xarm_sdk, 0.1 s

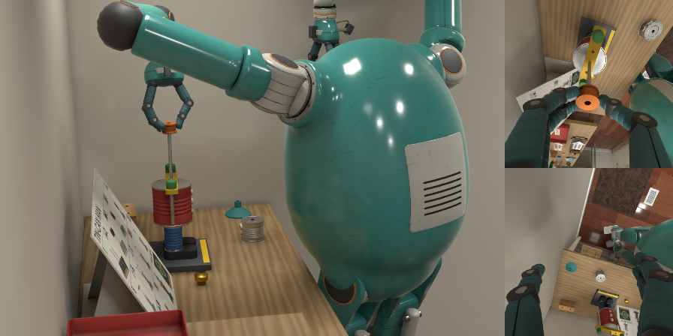R 308 -182 379, 0 -1 -100, -99 17 0, 126, tips 0 -75 146, 12 74 147, -12 74 147. L 306 306 330, -31 12 -94, -34 -94 -1, 25, tips 0 21 145, 12 -20 147, -12 -21 146. Base. Camera -1256 1324 745, 75 -60 -27, -63 -78 -2
right.set_servo_cartesian([308.5, -182.0, 379.4, -180.0, -0.5, -99.9])
right.set_gripper_position(850)
right.move_thumb(0.0, -74.9, 145.6)
right.move_index(11.5, 73.6, 146.7)
right.move_middle(-11.5, 73.6, 146.7)
left.set_servo_cartesian([306.1, 305.6, 330.2, -179.2, 19.3, -19.3])
left.set_gripper_position(165)
left.move_thumb(0.0, 21.1, 144.7)
left.move_index(11.5, -20.5, 146.6)
left.move_middle(-11.5, -20.5, 146.2)
base.move(0.0, 0.0, 0.0)

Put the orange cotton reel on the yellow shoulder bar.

right.set_servo_cartesian([308.2, -182.0, 379.7, -180.0, -0.5, -99.9])
left.set_servo_cartesian([306.1, 305.6, 317.2, -179.2, 19.2, -19.3])
left.set_gripper_position(64)
left.move_thumb(0.0, 4.8, 138.6)
left.move_index(11.5, -6.4, 142.2)
left.move_middle(-11.5, -8.3, 142.0)
